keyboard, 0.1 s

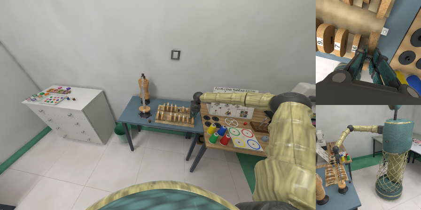R 337 742 713, 0 100 0, 99 0 -17, 15. Base. Head -10 40. Camera 822, 0 64 77, 100 0 0

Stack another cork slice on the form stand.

> r10 x15
